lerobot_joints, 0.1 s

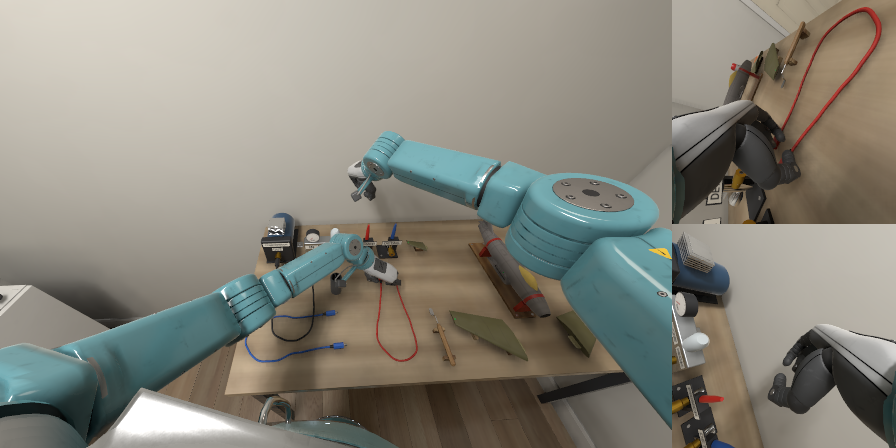R joints 91 -3 -99 49 64 -47 17, 649 47 252, 27 -21 -94, 73 68 6, 8, tips 18 31 106, 18 63 108, 6 44 74. L joints 44 -1 -47 49 62 -51 -77, 517 -46 14, 28 -6 -96, 5 100 -5, 9, tips 18 -30 106, 18 -64 108, 6 -43 75. Torso joints 430. Base. Head 12 44. Camera 113 17 640, 70 15 -70, 21 -98 0
{"right_j1.pos": 91.3, "right_j2.pos": -3.5, "right_j3.pos": -98.7, "right_j4.pos": 49.1, "right_j5.pos": 63.5, "right_j6.pos": -47.2, "right_j7.pos": 17.5, "right_grip.pos": 8, "right_thumb_x.pos": 17.7, "right_thumb_y.pos": 30.8, "right_thumb_z.pos": 106.3, "right_index_x.pos": 17.7, "right_index_y.pos": 63.2, "right_index_z.pos": 107.6, "right_middle_x.pos": 6.2, "right_middle_y.pos": 43.6, "right_middle_z.pos": 74.3, "left_j1.pos": 44.3, "left_j2.pos": -1.1, "left_j3.pos": -47.4, "left_j4.pos": 48.7, "left_j5.pos": 62.1, "left_j6.pos": -50.7, "left_j7.pos": -77.3, "left_grip.pos": 9, "left_thumb_x.pos": 17.6, "left_thumb_y.pos": -29.8, "left_thumb_z.pos": 106.4, "left_index_x.pos": 17.9, "left_index_y.pos": -63.7, "left_index_z.pos": 107.9, "left_middle_x.pos": 6.1, "left_middle_y.pos": -43.4, "left_middle_z.pos": 74.5, "t1.pos": 429.5, "forward.pos": 0.0, "left.pos": 0.0, "turn_left.pos": 0.0, "pan.pos": 12.1, "tilt.pos": 44.1}

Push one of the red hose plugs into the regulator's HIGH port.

{"right_j1.pos": 91.3, "right_j2.pos": -3.5, "right_j3.pos": -98.7, "right_j4.pos": 49.1, "right_j5.pos": 63.5, "right_j6.pos": -47.2, "right_j7.pos": 17.5, "right_grip.pos": 8, "right_thumb_x.pos": 18.0, "right_thumb_y.pos": 30.2, "right_thumb_z.pos": 106.2, "right_index_x.pos": 18.0, "right_index_y.pos": 63.1, "right_index_z.pos": 107.3, "right_middle_x.pos": 6.1, "right_middle_y.pos": 43.6, "right_middle_z.pos": 74.7, "left_j1.pos": 44.7, "left_j2.pos": -2.4, "left_j3.pos": -46.9, "left_j4.pos": 44.7, "left_j5.pos": 63.3, "left_j6.pos": -49.3, "left_j7.pos": -80.6, "left_grip.pos": 9, "left_thumb_x.pos": 17.7, "left_thumb_y.pos": -29.8, "left_thumb_z.pos": 106.4, "left_index_x.pos": 17.8, "left_index_y.pos": -63.3, "left_index_z.pos": 107.9, "left_middle_x.pos": 6.0, "left_middle_y.pos": -43.5, "left_middle_z.pos": 74.7, "t1.pos": 429.5, "forward.pos": 0.1, "left.pos": 0.0, "turn_left.pos": 0.0, "pan.pos": 12.0, "tilt.pos": 44.1}
